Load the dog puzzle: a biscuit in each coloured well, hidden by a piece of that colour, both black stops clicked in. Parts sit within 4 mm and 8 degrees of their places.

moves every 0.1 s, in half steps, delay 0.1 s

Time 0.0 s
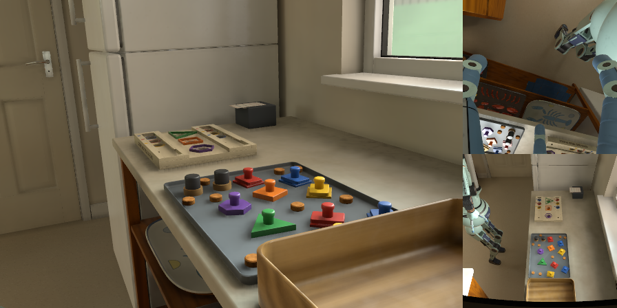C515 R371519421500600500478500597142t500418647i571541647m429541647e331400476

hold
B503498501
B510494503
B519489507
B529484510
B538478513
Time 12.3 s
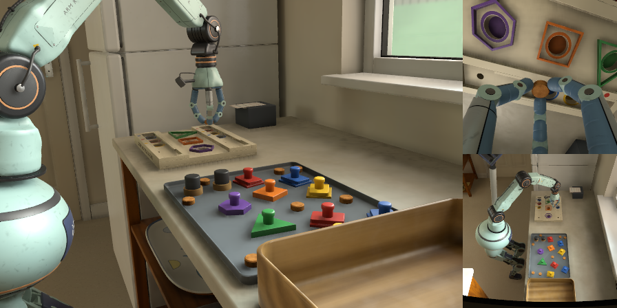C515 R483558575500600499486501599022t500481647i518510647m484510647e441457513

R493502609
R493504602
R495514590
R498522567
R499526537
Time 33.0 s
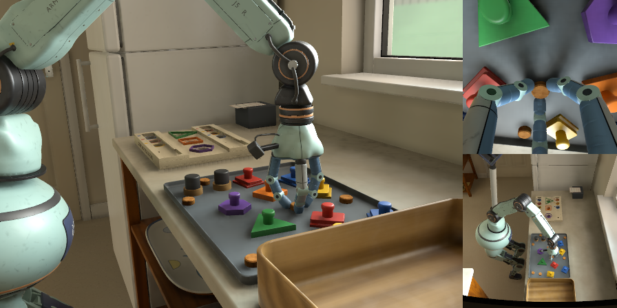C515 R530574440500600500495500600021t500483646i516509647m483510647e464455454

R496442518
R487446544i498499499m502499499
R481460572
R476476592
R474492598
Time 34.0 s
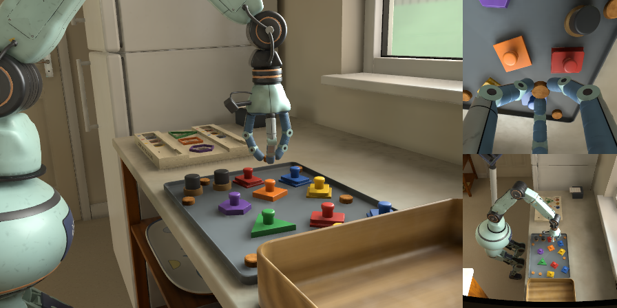C515 R518561480501600500495500600022t500482647i517510647m483510647e451444472

R472500601
R472500601
R471500603
R471500603
R472500601
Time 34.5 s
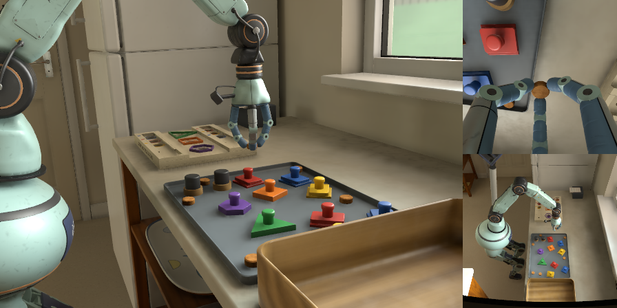C515 R510561508501600500495500600022t500482647i517510647m483510647e448444482

R473500604
R472500606
R473500604
R471500603
R472500606
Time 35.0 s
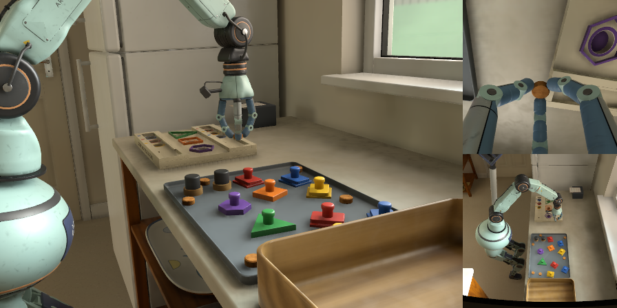C515 R502561536500600500495500600022t500482647i517510647m483510647e447448494

R473500604
R472502601
R472502601
R473502600
R476506592
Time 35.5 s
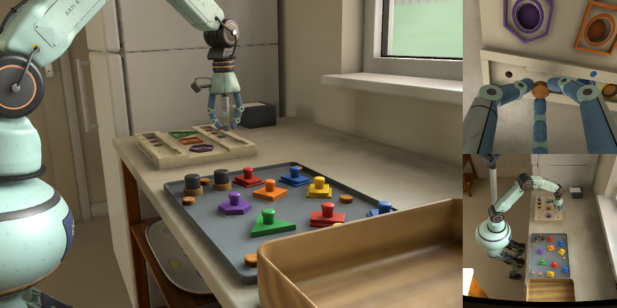C515 R494561565500600500495500600022t500482647i517510647m483510647e445457508

R481516572
R486526555
R493528530
R498526510
R500514500
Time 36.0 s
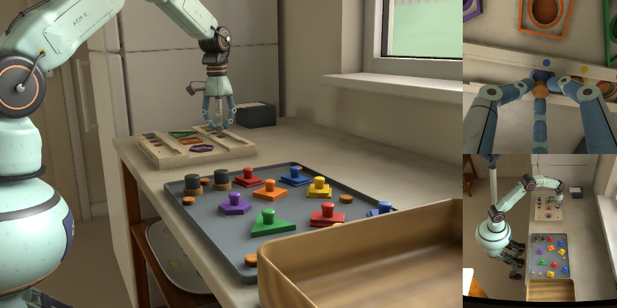C515 R490567580500600500495500600022t500482647i517510647m483510647e446465517

hold
hold
R498500499
R496502498t500501499i498500499m501499499
Rt500501500i499500500m500499500
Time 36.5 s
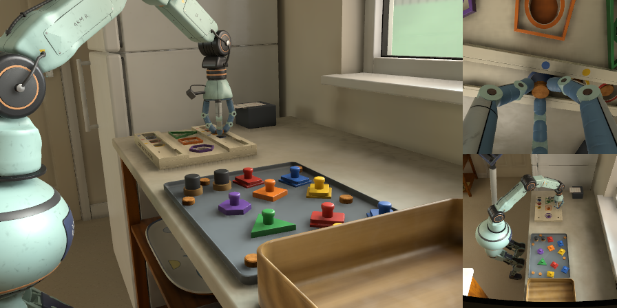C515 R490568580500600500495500600022t500482647i517510647m483510647e446465516

Rt500499500i501500500m499501500
Rt500497500i503501500m497502500
Rt500494500i505502500m496503500
Rt500492500i506504500m494503500
Ri504503500m497502500
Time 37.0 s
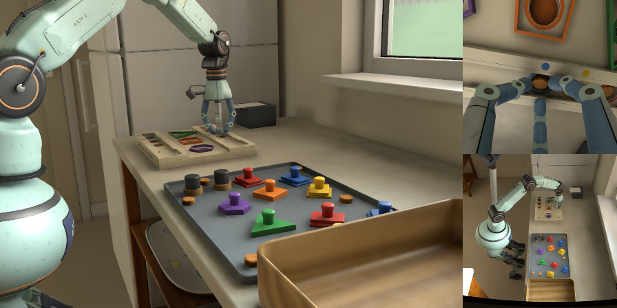C515 R490568580500600500495500600032t500477647i521512647m479512647e446465516

hold
hold
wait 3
R500488500
R501474498
R506458487500504500500
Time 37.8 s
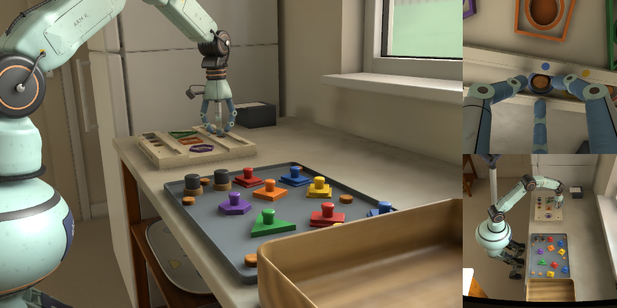C515 R490566580500600500495500600037t500473647i523514647m477513647e445463516

R516450470500508500500
R529458441500514500500
R538478416500520500500
R546492402499524502500
R547498401499524502500
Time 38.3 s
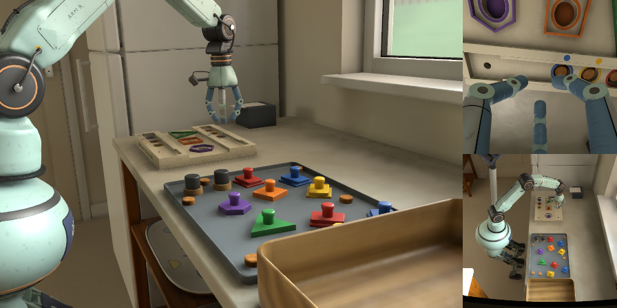C515 R497557565500600501507499600037t500473647i523514647m477513647e446454505

R548500399498524499500
R548500399498524499500
R546500402498524499500
R545502400500524500500
R548500399500524500500
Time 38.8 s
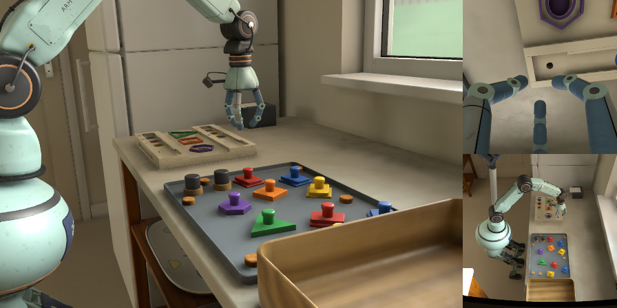C515 R510557538500600500530499595037t500473647i523514647m477513647e450450492

R549500397498526499500
R548502399497526501500
R547502401498524499500
R547500401500524500500
R547500401500524500500
